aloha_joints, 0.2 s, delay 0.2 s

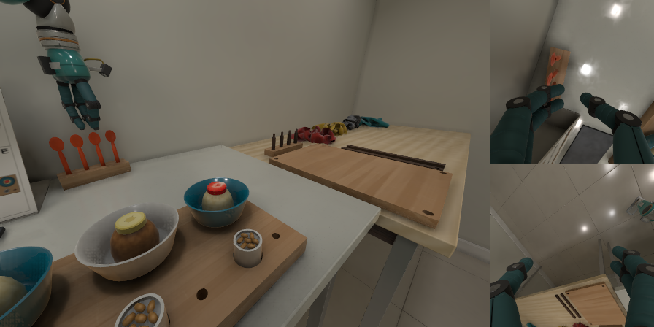R joints 62 135 -38 114 -62 89 70, 271 -503 347, 20 -17 -97, -47 85 -25, 112, tips 0 -65 145, 12 64 147, -12 63 147. L joints 95 87 -94 72 -70 81 -98, 476 525 156, 2 -2 -100, -17 -99 2, 22, tips 0 20 145, 12 -19 147, -12 -19 147. Torso joints 487. Base. Head 19 22. Camera 196 31 222, 88 31 -37, 33 -94 0
[1.650, 1.516, -1.648, 1.254, -1.227, 1.422, -1.706, 0.17, 0.000, 0.020, 0.145, 0.012, -0.019, 0.147, -0.012, -0.019, 0.147, 1.079, 2.352, -0.661, 1.988, -1.081, 1.559, 1.229, 0.89, 0.000, -0.065, 0.145, 0.012, 0.064, 0.147, -0.012, 0.063, 0.147, 0.487, 0.000, 0.000, 0.000, 0.336, 0.384]

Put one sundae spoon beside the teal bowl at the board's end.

[1.598, 1.398, -1.630, 0.970, -1.214, 1.468, -2.042, 0.18, 0.000, 0.021, 0.146, 0.012, -0.019, 0.147, -0.012, -0.019, 0.147, 1.080, 2.353, -0.663, 1.989, -1.081, 1.558, 1.227, 0.89, 0.000, -0.065, 0.145, 0.012, 0.064, 0.147, -0.012, 0.064, 0.147, 0.487, 0.000, 0.000, 0.000, 0.335, 0.384]
